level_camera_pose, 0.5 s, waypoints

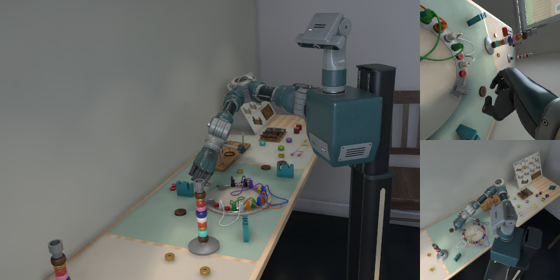R -79 622 1351, -50 87 1, -3 -1 -100, 10, tips 18 29 106, 18 65 108, 6 44 74, -10 41 66, -21 39 59. Base. Camera 699, -2 32 95, 100 6 0
R480656588450587501497499400010t500500500i500500500m500500500r500500500l500500500 B500500500

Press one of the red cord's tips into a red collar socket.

R471657594472594519441499420011i499500500m499500500l501500500
